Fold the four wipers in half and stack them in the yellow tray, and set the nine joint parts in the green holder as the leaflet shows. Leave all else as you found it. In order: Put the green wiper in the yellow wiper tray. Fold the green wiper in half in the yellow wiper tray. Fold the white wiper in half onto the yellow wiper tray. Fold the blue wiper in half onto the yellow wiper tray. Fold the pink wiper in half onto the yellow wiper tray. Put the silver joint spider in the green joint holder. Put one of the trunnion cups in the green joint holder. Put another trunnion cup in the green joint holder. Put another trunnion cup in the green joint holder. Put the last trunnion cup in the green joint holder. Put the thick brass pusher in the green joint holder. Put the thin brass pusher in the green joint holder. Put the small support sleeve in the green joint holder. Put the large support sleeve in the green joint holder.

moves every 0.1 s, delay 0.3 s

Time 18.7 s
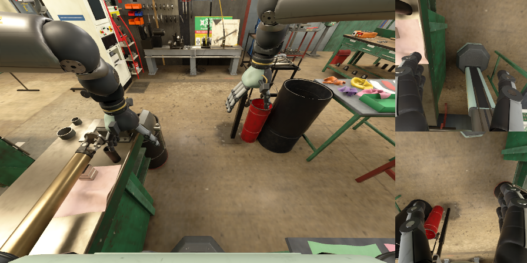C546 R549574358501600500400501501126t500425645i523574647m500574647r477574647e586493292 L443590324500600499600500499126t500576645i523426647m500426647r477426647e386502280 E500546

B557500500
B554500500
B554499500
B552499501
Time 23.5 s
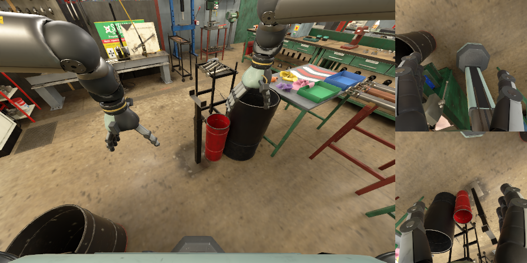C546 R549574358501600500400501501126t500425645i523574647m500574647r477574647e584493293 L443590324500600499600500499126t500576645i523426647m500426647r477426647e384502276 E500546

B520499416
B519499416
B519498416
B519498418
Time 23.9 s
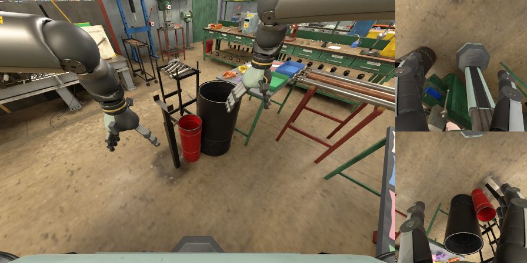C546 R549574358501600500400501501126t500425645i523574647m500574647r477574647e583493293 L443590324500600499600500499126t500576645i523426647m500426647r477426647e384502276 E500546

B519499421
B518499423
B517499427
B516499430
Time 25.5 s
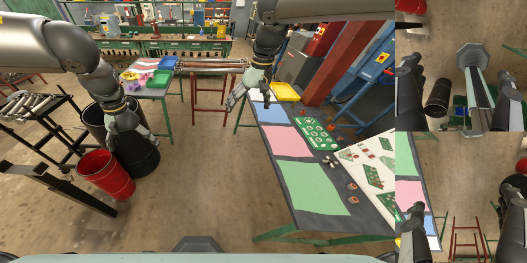C546 R549574358501600500400501501126t500425645i523574647m500574647r477574647e585493292 L443590324500600499600500499126t500576645i523426647m500426647r477426647e385502279 E500546

B504502492
B508504485
B511506479
B514508472
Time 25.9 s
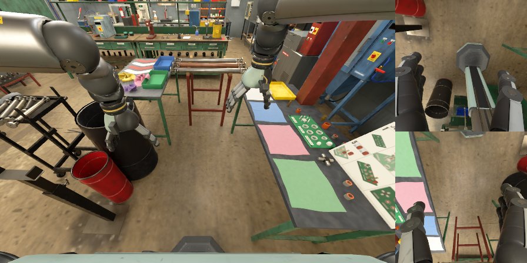C546 R549574358501600500400501501126t500425645i523574647m500574647r477574647e586493292 L443590324500600499600500499126t500576645i523426647m500426647r477426647e386502280 E500546

B517510465
B520512459
B523513453
B526514447
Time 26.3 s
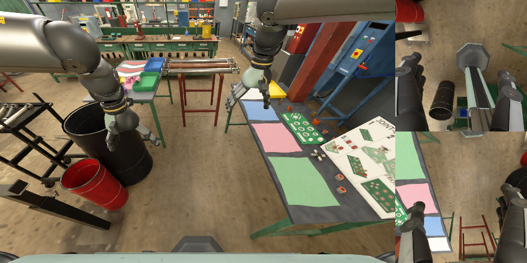C546 R549574358501600500400501501126t500425645i523574647m500574647r477574647e585493293 L443590325500600499600500499126t500576645i523426647m500426647r477426647e386502279 E500546

B529515442
B531517437
B534518433
B536519428
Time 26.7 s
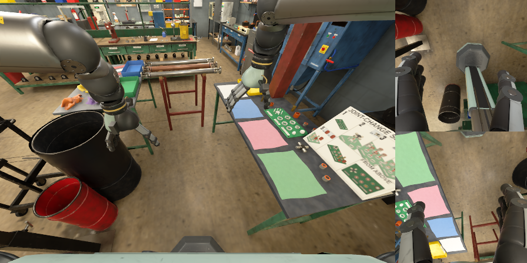C546 R549574358501600500400501501126t500425645i523574647m500574647r477574647e585493293 L443590325500600500600500499126t500576645i523426647m500426647r477426647e386502277 E500546

B537520425
B539520422
B540520421
B541521419
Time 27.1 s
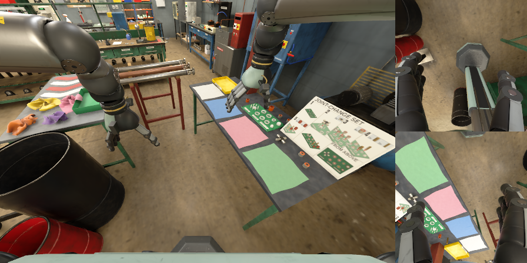C546 R549574358501600500400501501126t500425645i523574647m500574647r477574647e586493292 L443590324500600499600500499126t500576645i523426647m500426647r477426647e386502281 E500546

B541521417
B541521417
B542521416
B543522415
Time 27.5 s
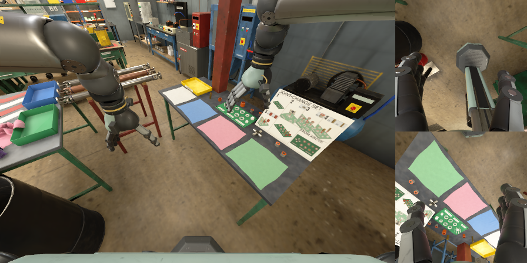C546 R549574358501600500400501501126t500425645i523574647m500574647r477574647e585493293 L443590324500600499600500499126t500576645i523426647m500426647r477426647e385502275 E500546

B541521418
B541521417
B540520421
B539520423
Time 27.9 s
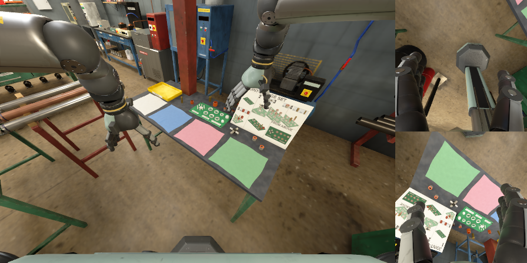C546 R549574358501600500400501501126t500425645i523574647m500574647r477574647e585493293 L443590324500600499600500499126t500576645i523426647m500426647r477426647e385502275 E500546

B537520425
B535519429
B533517434
B531516438
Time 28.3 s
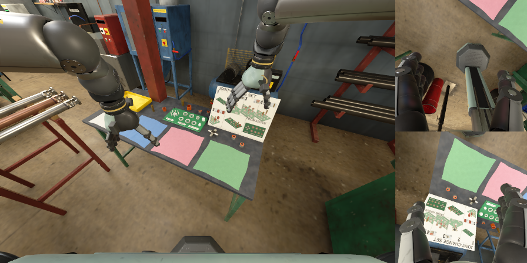C546 R549574358501600500400501501126t500425645i523574647m500574647r477574647e586493292 L443590324500600499600500499126t500576645i523426647m500426647r477426647e386502280 E500546

B528515444
B525514448
B522512454
B520512458
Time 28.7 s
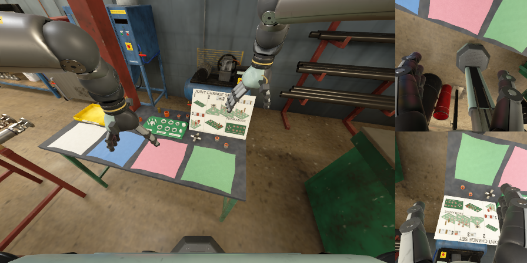C546 R549574358501600500400501501126t500425645i523574647m500574647r477574647e585493292 L443590324500600499600500499126t500576645i523426647m500426647r477426647e386502276 E500546

B517510466
B514508472
B510506479
B507504485
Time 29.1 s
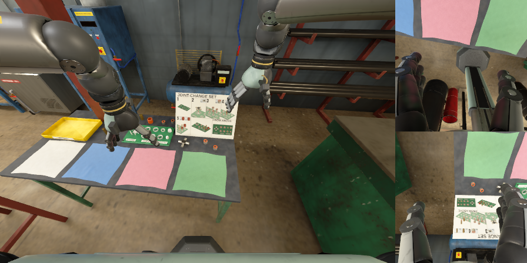C546 R549574358501600500400501501126t500425645i523574647m500574647r477574647e586493292 L443590324500600499600500499126t500576645i523426647m500426647r477426647e386502280 E500546

B504502492
hold
hold
hold
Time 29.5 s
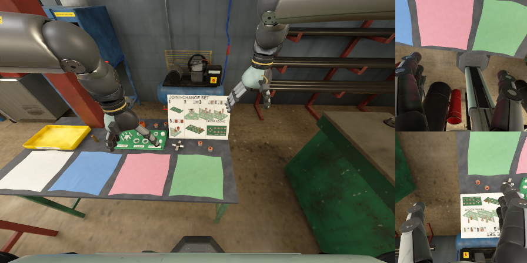C546 R549574358501600500400501501126t500425645i523574647m500574647r477574647e586493291 L443590324500600499600500499126t500576645i523426647m500426647r477426647e386502279 E500546

hold
hold
E507500
E527499
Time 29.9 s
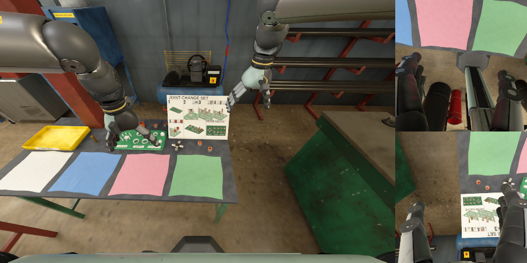C546 R549574358501600500400501501126t500425645i523574647m500574647r477574647e586493292 L443590324500600499600500499126t500576645i523426647m500426647r477426647e386502281 E500546

E558498
E591496
E619495
E637494
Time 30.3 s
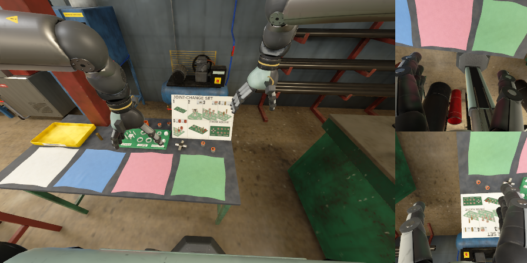C545 R561574352501600500401501511126t500425645i523574647m500574647r477574647e591493283 L453590329500600499599500489126t500576645i523426647m500426647r477426647e391502292 E506546

E645494
E640494
E622495
E595496
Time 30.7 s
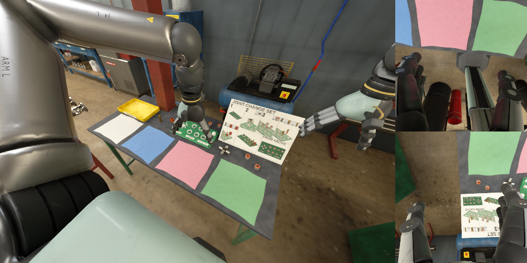C544 R610574311501600500416501555126t500425645i523574647m500574647r477574647e605494235 L503590339500600500584500446126t500576645i523426647m500426647r477426647e431502333 E533544

E560497
hold
hold
hold
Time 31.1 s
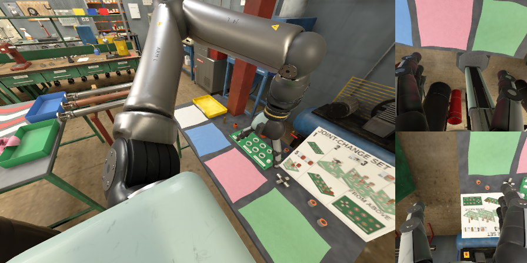C543 R635575246500600499454501589126t500425645i523574647m500574647r477574647e594494182 L555591323499600500547500411126t500576645i523426647m500426647r477426647e490503353 E562543

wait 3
E499501
E488503
E464508
E432515
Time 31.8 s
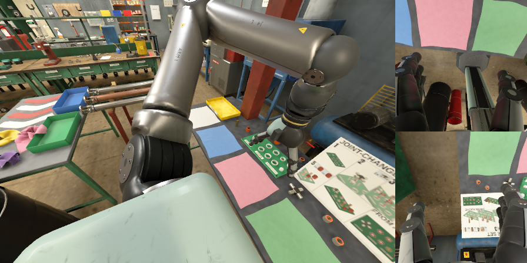C543 R635575237500600499460501592126t500425645i523574647m500574647r477574647e590494176 L561591319499600500540500409126t500576645i523426647m500426647r477426647e498503354 E566543

E399522
E374527
E359530
E356531
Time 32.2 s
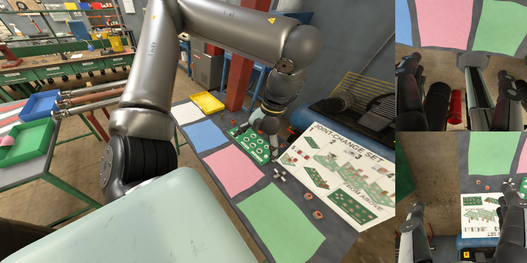C546 R630574270500600499439501579126t500425645i523574647m500574647r477574647e601493200 L538590332499600500561500421126t500576645i523426647m500426647r477426647e469502351 E552546

E365529
E386525
E415519
E450511
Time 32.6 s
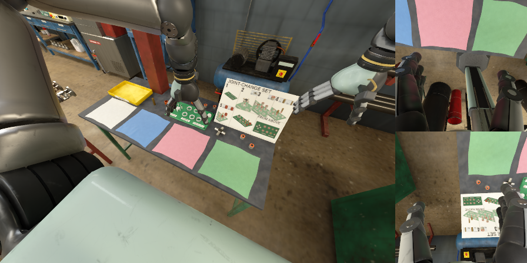C553 R591572333501600500407501537126t500425645i523574647m500574647r477574647e602491258 L481588340500600499593500463126t500576645i523426647m500426647r477426647e411499320 E521553

hold
hold
hold
hold
